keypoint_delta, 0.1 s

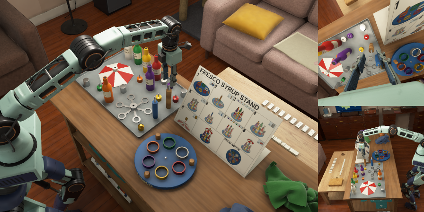R 38 985 1003, 0 100 0, 57 0 -82, 43. Base. Camera 1184, -1 76 65, 100 1 0

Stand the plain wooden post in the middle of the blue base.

R501506499499500501499500501
